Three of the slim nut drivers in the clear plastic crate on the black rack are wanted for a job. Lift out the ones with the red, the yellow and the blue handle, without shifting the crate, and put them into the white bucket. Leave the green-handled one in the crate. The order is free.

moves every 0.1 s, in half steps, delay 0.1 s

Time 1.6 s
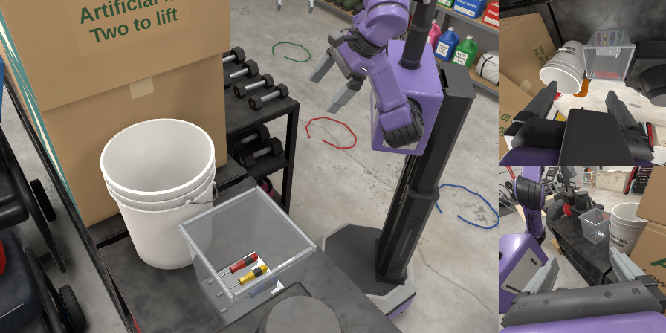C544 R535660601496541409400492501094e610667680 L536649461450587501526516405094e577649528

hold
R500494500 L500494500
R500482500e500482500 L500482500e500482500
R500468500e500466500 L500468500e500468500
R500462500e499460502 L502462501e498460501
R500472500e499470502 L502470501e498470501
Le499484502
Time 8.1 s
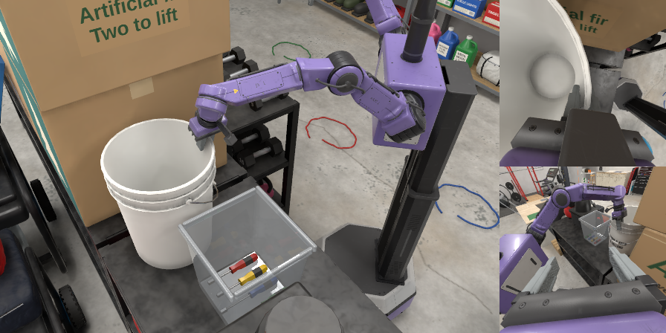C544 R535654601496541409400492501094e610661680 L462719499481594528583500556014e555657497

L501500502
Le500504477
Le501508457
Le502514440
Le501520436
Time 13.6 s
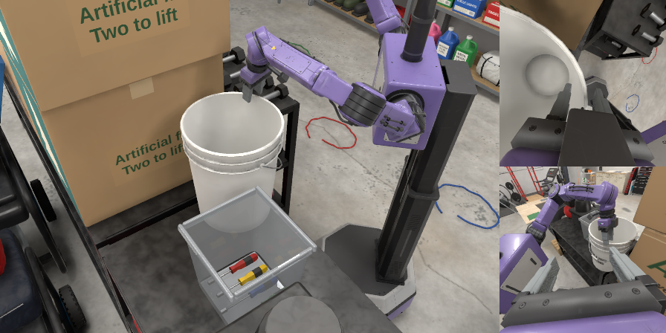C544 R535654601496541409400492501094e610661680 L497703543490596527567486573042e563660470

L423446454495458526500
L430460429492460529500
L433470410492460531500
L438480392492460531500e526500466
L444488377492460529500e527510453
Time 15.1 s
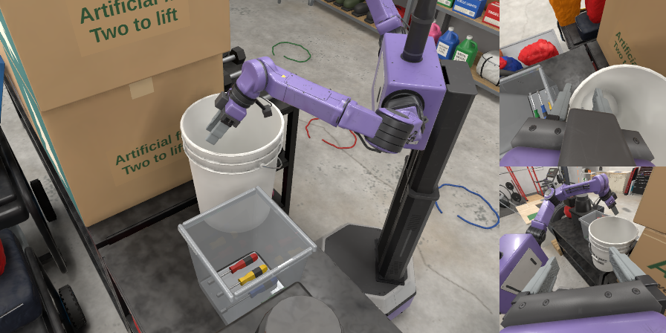C544 R535654601496541409400492501094e610661680 L470695477441580489494510599042e577670450

L515562367506472500500e525580455
L519572375507472496500e526570464
L523584384511472490500e522556473
L524594395514474485500e518548480
L525606405518476478500e509536488
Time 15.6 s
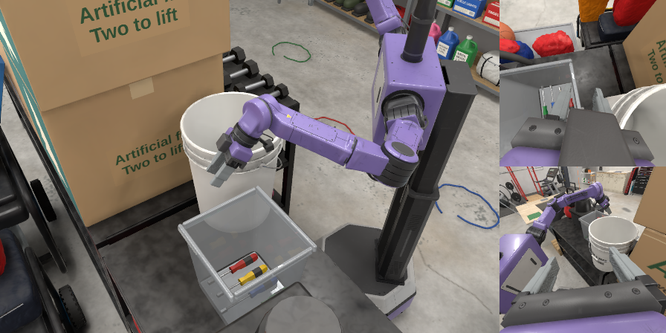C544 R535654601496541409400492501094e610661680 L472708450444581481475506597042e582686441

L526616418522476473500e497528495
L528624435523478469500e487512503
L528628450524480465500e472498511
L526626464524482463500
L528626474523484461500
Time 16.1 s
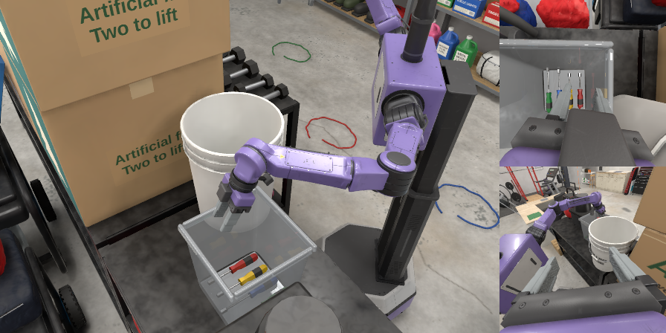C544 R535654601496541409400492501094e610661680 L478733433464592487460498592042e581691440

L531626486524486459500
L535628495521486460500
L539624502518486463500
L540616507515488467500
L539596510512490472500
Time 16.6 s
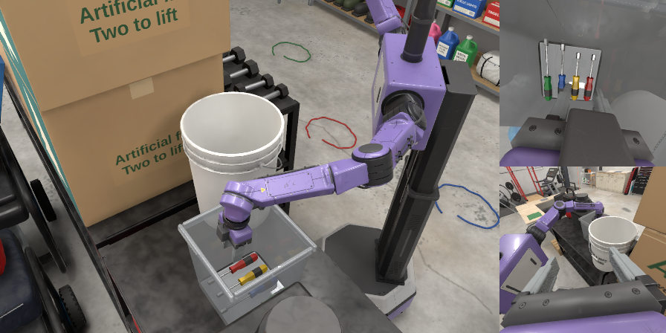C544 R535654601496541409400492501094e610661680 L484757430490599499450496587042e570690447

L536578512508494479500
L528558510504496486500
L521540508503498490500
L513524506502498494500
hold
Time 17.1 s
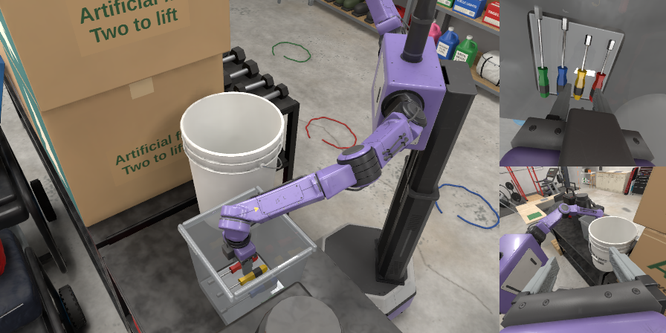C544 R535654601496541409400492501094e610661680 L491776432507600505445500583042e564694450

hold
hold
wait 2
Le494486509
Le485476517
Le481468524
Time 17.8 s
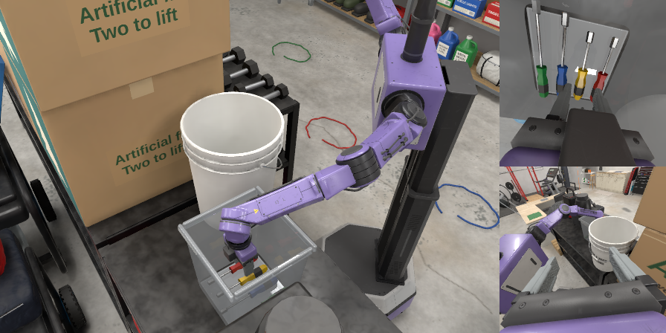C544 R535654601496541409400492501094e610661680 L492777432509599506444500583042e563694450

Le478466529
Le475468533
Le474470536
Le473472538
Le470476542
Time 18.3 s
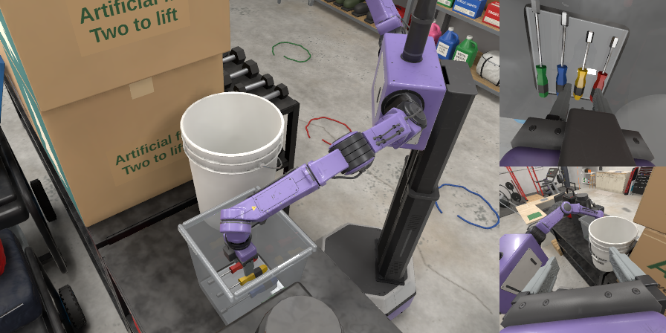C544 R535654601496541409400492501094e610661680 L492777433509599506444500583042e559688456

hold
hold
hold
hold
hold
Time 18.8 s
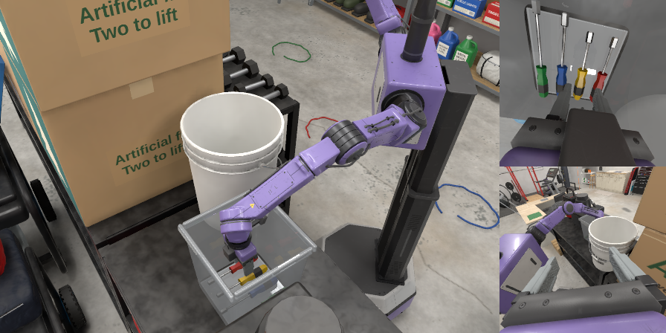C544 R535654601496541409400492501094e610661680 L492777432509599506444500583042e555685462

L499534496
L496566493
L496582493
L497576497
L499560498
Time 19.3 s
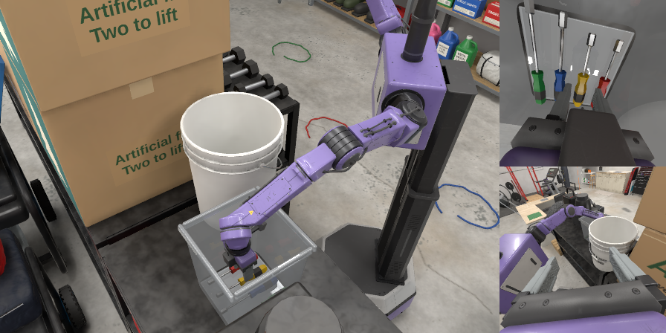C544 R535654601496541409400492501094e610661680 L492783432509599506444500583042e553692462

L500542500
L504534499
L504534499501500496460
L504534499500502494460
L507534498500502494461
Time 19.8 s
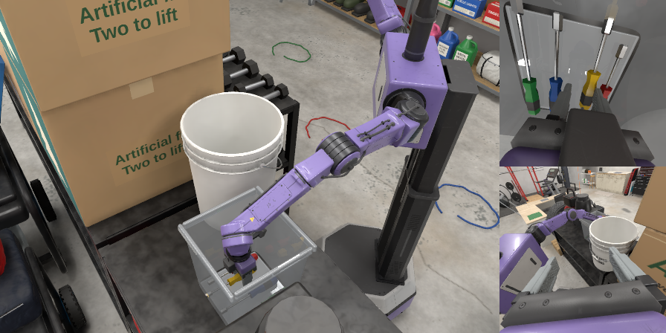C544 R537654602496540409400492501094e610661680 L491790431506600506444499583042e552697462

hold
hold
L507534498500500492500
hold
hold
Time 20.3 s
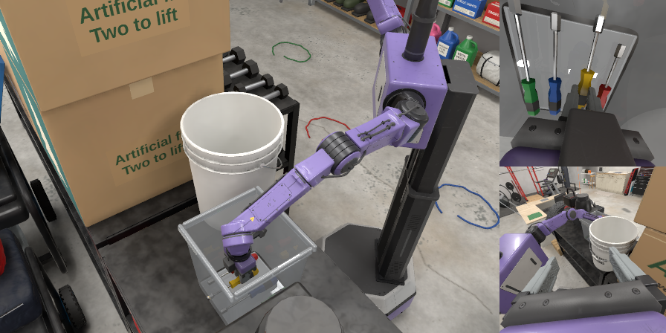C544 R536654602496540409400492501094e610661680 L490790432505600506445498583019e552696462

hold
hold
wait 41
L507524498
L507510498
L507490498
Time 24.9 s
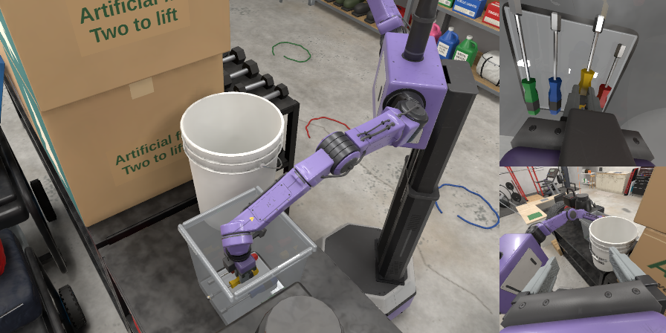C544 R536654602496540409400492501094e610661680 L490790432506600506445498583015e552696462

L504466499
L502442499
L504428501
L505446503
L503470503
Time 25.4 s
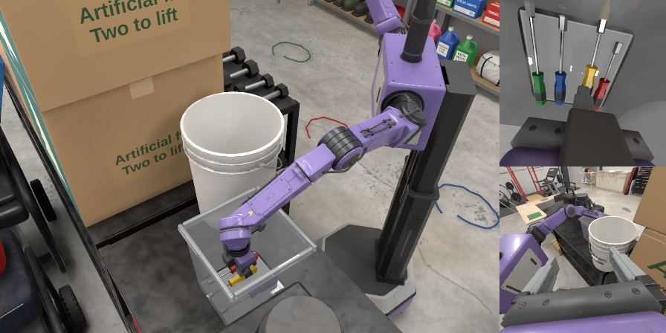C544 R535654601496541409400492501094e610661680 L491781431508599506445500583000e553690462

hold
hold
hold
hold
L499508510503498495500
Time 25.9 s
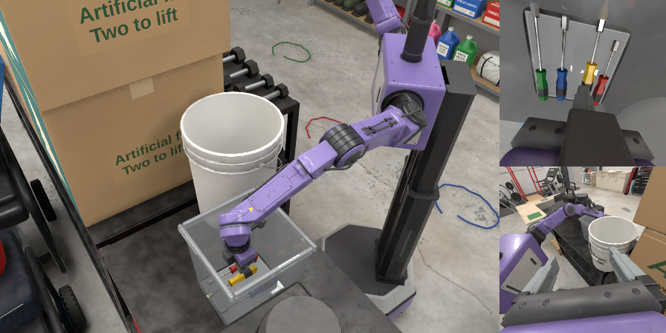C544 R535654601496541409400492501094e610661680 L491779431509599506445500583000e554687462

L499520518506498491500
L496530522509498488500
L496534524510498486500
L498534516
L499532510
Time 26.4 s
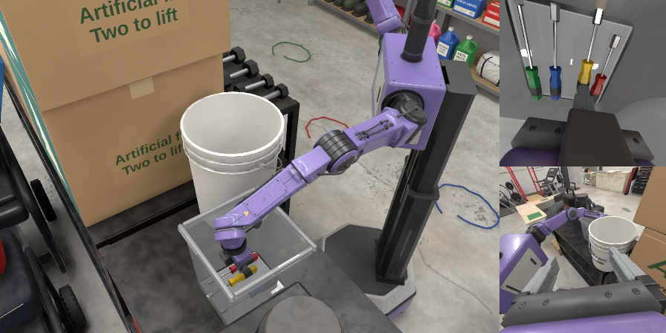C544 R535654601496541409400492501094e610661680 L491784435516598511443500582000e551694464

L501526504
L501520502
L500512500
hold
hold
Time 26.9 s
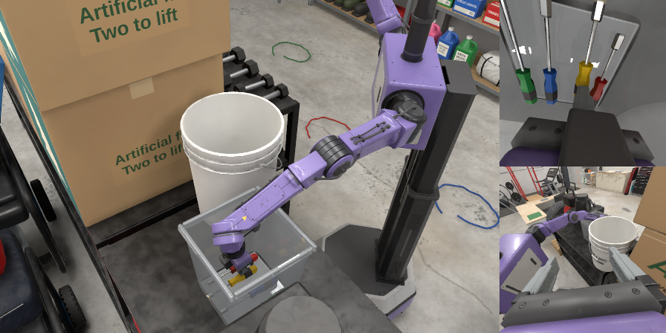C544 R535654601496541409400492501094e610661680 L491788436517598512443500582000e549700465

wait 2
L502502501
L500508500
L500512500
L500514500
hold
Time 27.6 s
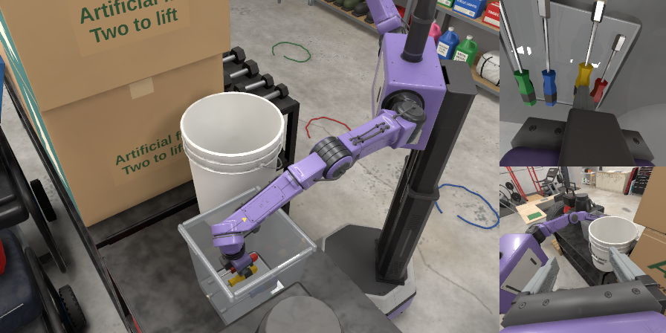C544 R535654601496541409400492501094e610661680 L491789436517598512443500582000e549701465

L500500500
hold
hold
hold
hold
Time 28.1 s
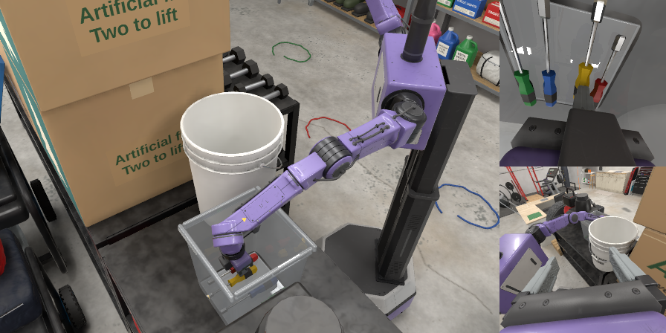C544 R535654601496541409400492501094e610661680 L491789436517598512443500582000e549701465

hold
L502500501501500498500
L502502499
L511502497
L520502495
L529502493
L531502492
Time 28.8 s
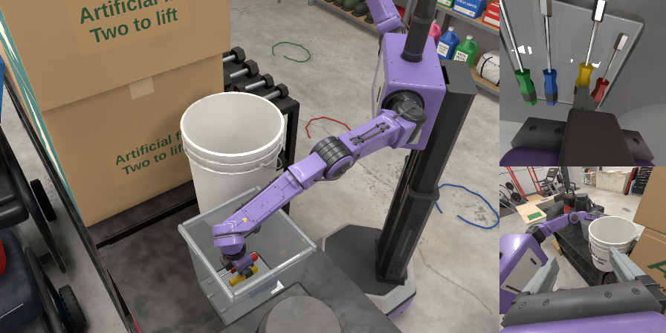C544 R535654601496541409400492501094e610661680 L492789435517598512443500582000e550700465

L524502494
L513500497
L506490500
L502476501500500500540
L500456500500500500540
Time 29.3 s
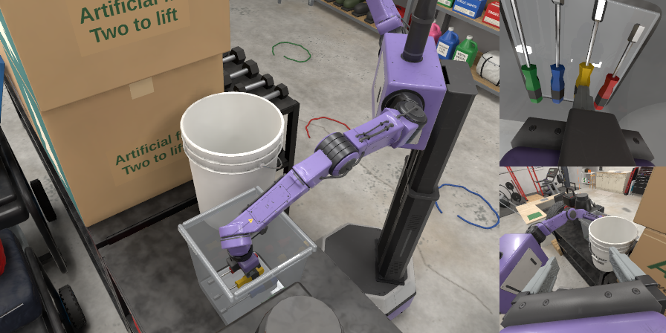C544 R535654601496541409400492501094e610661680 L496789434517598512443500582000e552695462

L500444500500500500540
L502454501500500500515
hold
hold
hold
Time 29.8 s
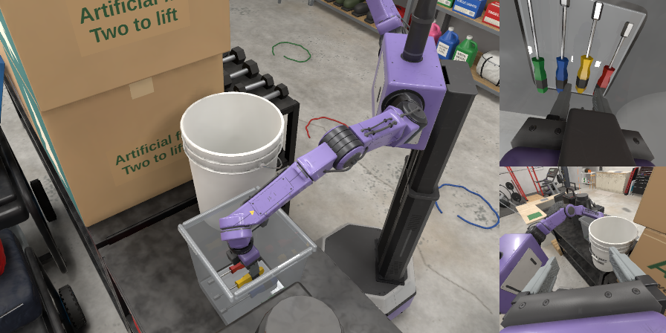C544 R535654601496541409400492501094e610661680 L496781434517598512443500582042e554689462

hold
hold
hold
hold
hold
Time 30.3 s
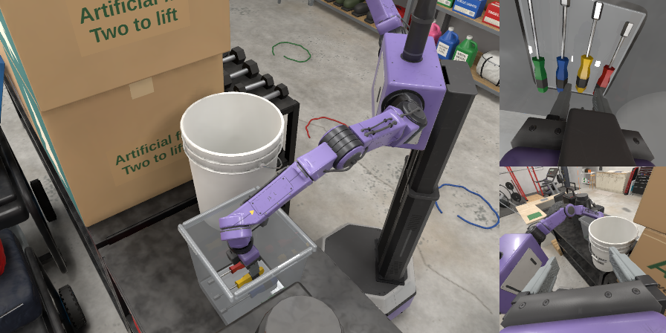C544 R535654601496541409400492501094e610661680 L496780434517598512443500582042e554689462

hold
L491502494497500505500
L482506489491500510500
L474508483487500519500
L468510479484500523500
L468510479486500523500
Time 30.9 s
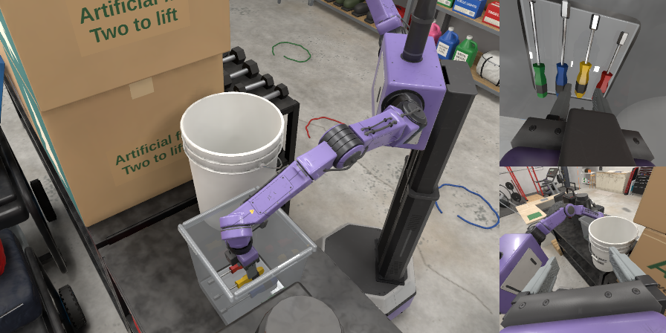C544 R535654601496541409400492501094e610661680 L493782433511599507443500582042e554688462

L476512481487500519500
L486522490
L495534497
L502546501
L503550503
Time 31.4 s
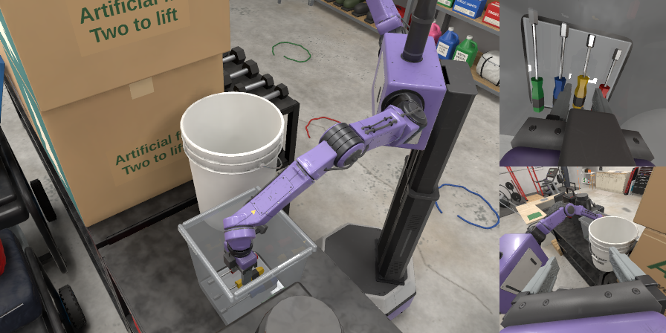C544 R535654601496541409400492501094e610661680 L490786430501600500443500582042e554687462

L505544503
L504536501
L504522501
hold
hold
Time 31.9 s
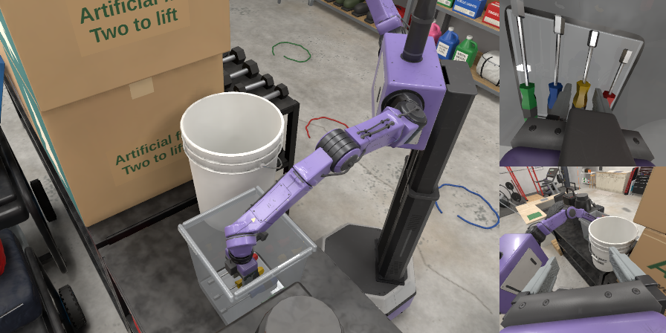C544 R535654601496541409400492501094e610661680 L490794430501600500443500582042e552692462

L500502500
L500500500500500500460
L500500500500500500460
L500500500500500500475
hold
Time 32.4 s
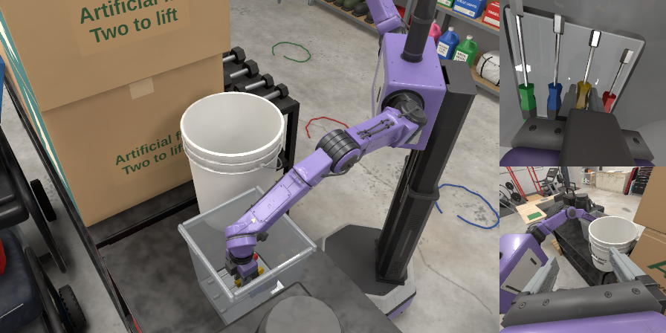C544 R535654601496541409400492501094e610661680 L490794430501600500443500582025e552693462

L500498500
L500488500
L498474499
L496456499
L496440499
L497430497
L497430497
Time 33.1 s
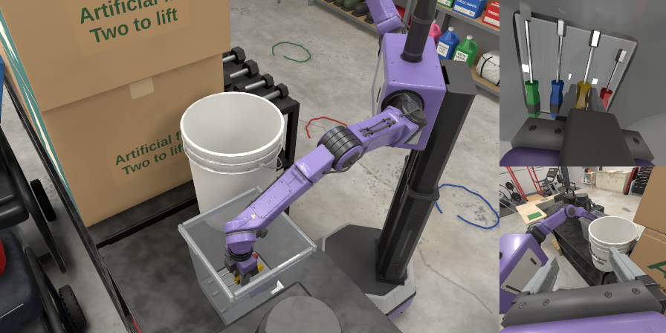C544 R535654601496541409400492501094e610661680 L490788430501600500443500582025e553689462

L499450498
hold
hold
hold
hold
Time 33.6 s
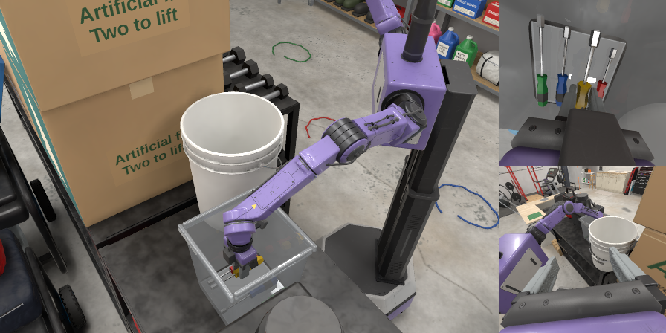C544 R535654601496541409400492501094e610661680 L489779430501600500443500582025e555684462

hold
L499478504
L498456508502502501500
L494426513501504502500
L495406517503506503500
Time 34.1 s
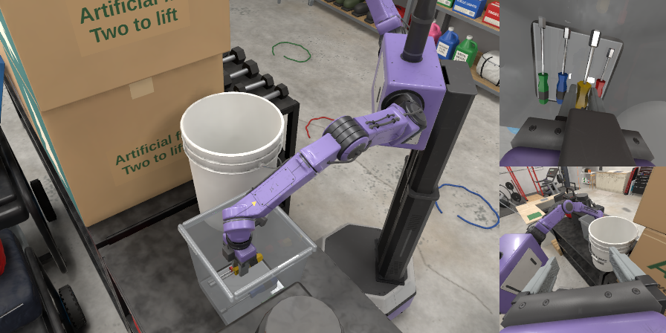C544 R535654601496541409400492501094e610661680 L489777430501600500443500582025e556682462

L493386519503508505500
L492372523500508506500e539434502
L489364526497510512500
L488362528496510515500
L487362532492512521500
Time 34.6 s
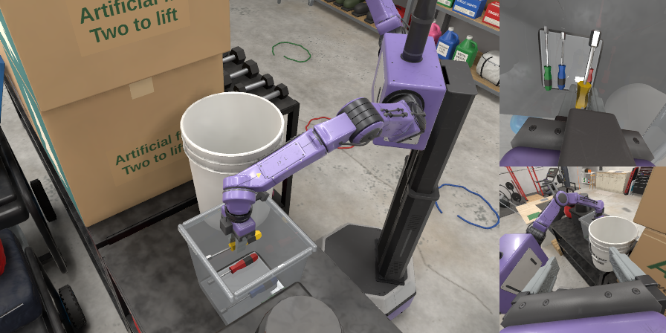C544 R535654601496541409400492501094e610661680 L487751435495600501449497586025e562669463

L484364535489512524500
L479366538486514527500
L476366541484514529500
L473368547483516531500
L468372556481516532500
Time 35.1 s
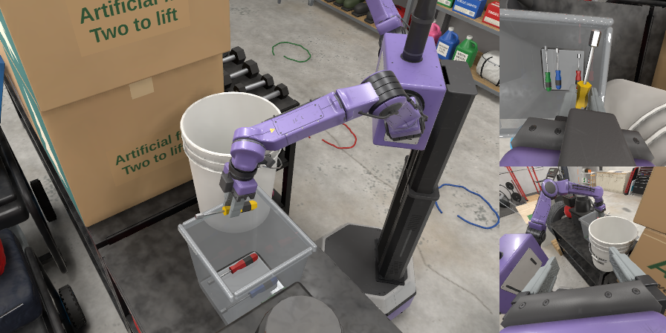C544 R535654601496541409400492501094e610661680 L483723442476597493458496591025e574653468

L464376563481518532500e546452535
L462380571482520530500
L460388580483522524500
L459398590483524518500
L462416604484526512500
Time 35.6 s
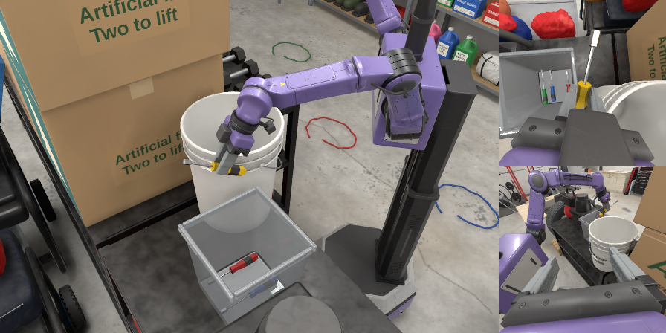C544 R535654601496541409400492501094e610661680 L475698456455588486471501596025e582643476

L467440615486528505500
L483476624488530497500
L499512626490530489500
L520550617493528481500
L534578606494524478500e491498527
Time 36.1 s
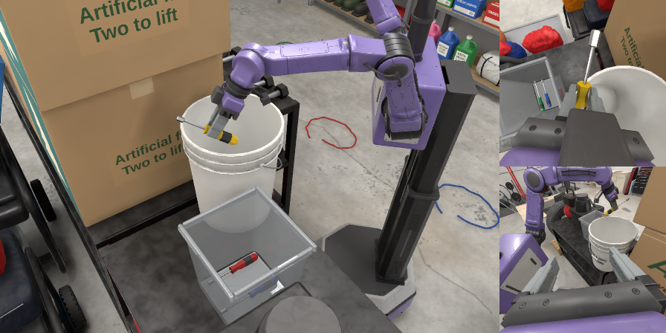C544 R535654601496541409400492501094e610661680 L471691480452587487491510599025e581640486

L542598590493520473500e486500523
L546610575494516469500
L543622557493512465500
L535628547494508461500
L527626532494504461500
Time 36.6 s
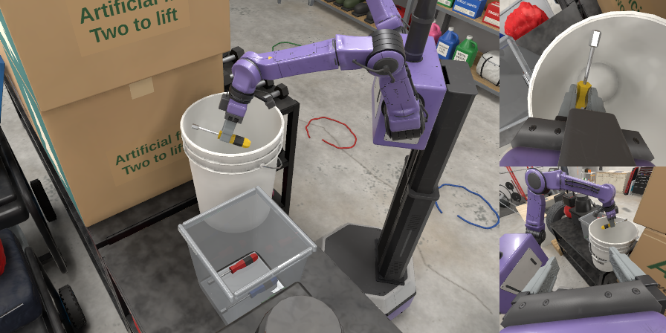C544 R535654601496541409400492501094e610660680 L479709496467594488506515599025e578640492

L519618522495502464500
L513598514496502470500
L509576506497502479500
L507548504497502487500
hold
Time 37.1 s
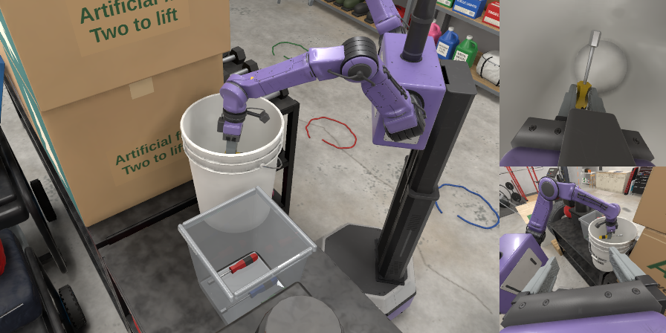C544 R535654601496541409400492501094e610660680 L482733501491598485512516598025e565647497

hold
hold
hold
hold
L501512498499504496500
L501528498498512491500
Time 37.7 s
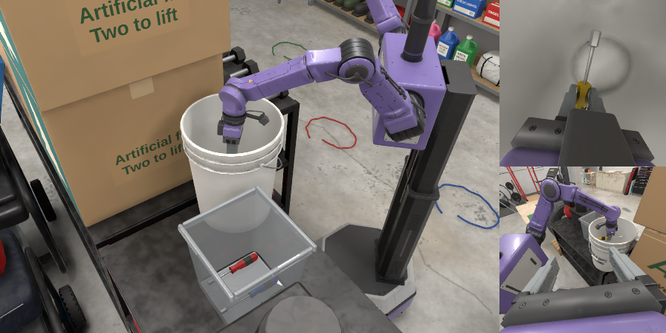C544 R535654601496541409400492501094e610660680 L483736501493599484513517598025e563648497

L502550499498520485500
L502566499495526482500
L502580499493532480500e455548496
L507590498494536478500
L509596498494540476500
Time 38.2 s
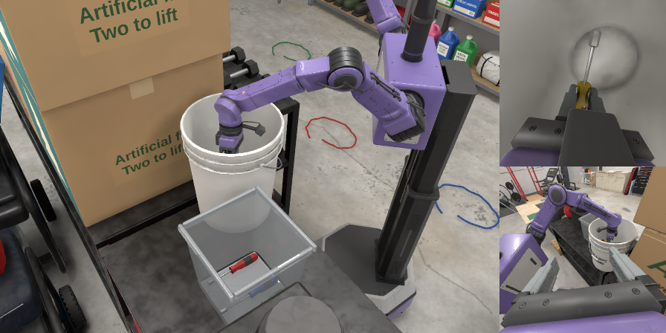C544 R535654601496541409400492501094e610661680 L483748501502598481531517594025e557654497

L509598496494540476500
L509598496492540475500
L509598496492540475500
L511592499494538478500
L509584498495536480500
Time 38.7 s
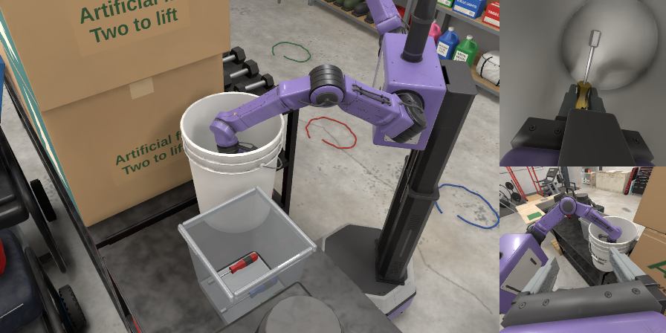C544 R535654601496541409400492501094e610661680 L485768500513596474559513580025e547668499

L507570498496530482500
L507558498496524484500
L505542497497518489500
L504530499498514493500
L502516499
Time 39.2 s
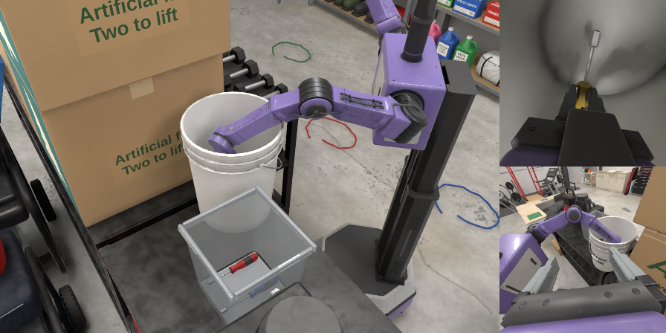C544 R535654601496541409400492501094e610661680 L486781500519593469573508568025e541679501

L502508501499504498517
hold
L500500500
hold
hold
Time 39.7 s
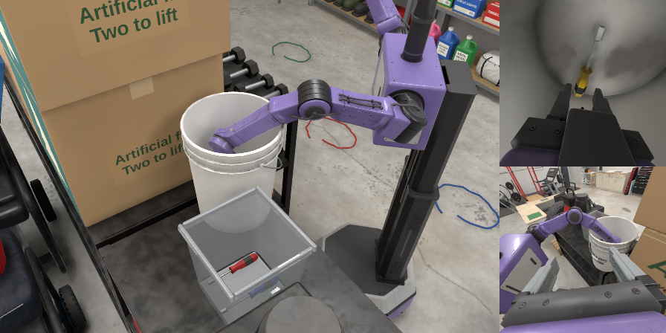C544 R535654601496541409400492501094e610661680 L487783500520593467576507565042e541681502

hold
L496480501500498506500
L491458502501494513500
L484428504503492519500
L480406505503488526500e536426483
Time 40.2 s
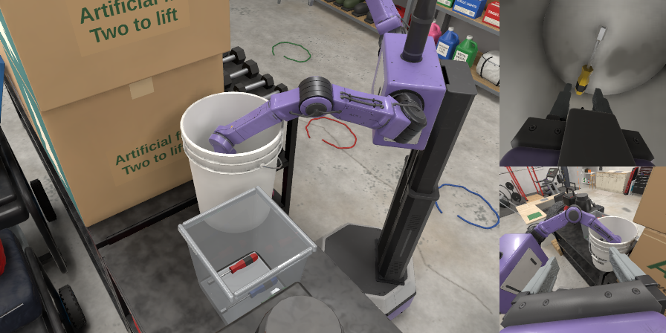C544 R535654601496541409400492501094e610661680 L485779500516593468574510566042e542678502

L476384506504486530500
L473370507507484535500
L472362505507484535500
L470360504509482536500
L468360502509482536500
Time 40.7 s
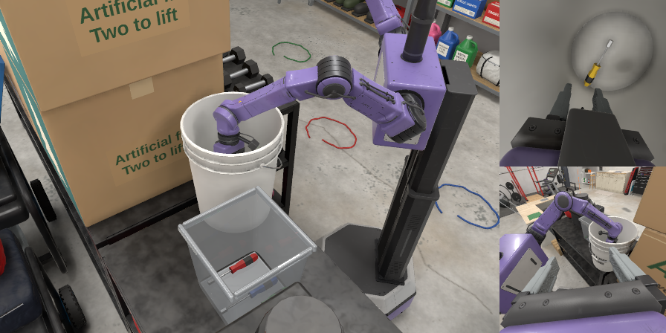C544 R535654601496541409400492501094e610661680 L480754501497596473563523574042e551661499

L467360501511482536500e561438481
L466360497511482536500e559446481
L465360493513482537500e557452480
L462362486513480537500e552460483
L460362479513480537500
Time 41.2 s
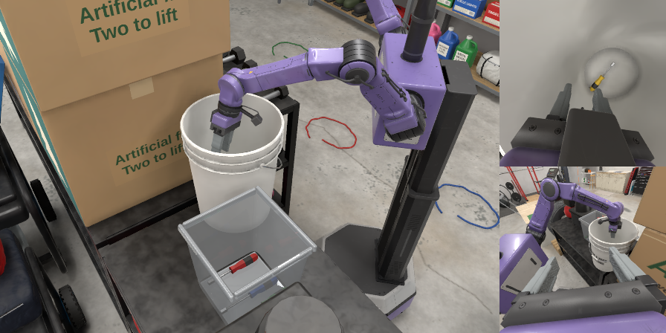C544 R535654601496541409400492501094e610661680 L474728501477595478548530583042e563648495

L454368465515478535500
L450378447515476535500
L449398422516474531500
L451422398515472529500
L458452379514472525500
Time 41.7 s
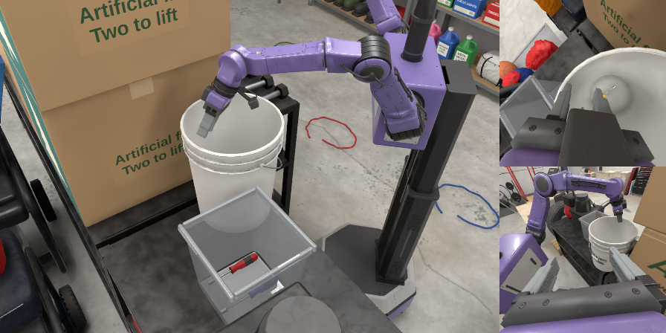C544 R535654601496541409400492501094e610661680 L464702493457589483525530592042e570644491

L470480366513472522500
L483510363512472518500
L498532363511472511500e503522441
L511550368511472507500e505524441
L522562373510474503500
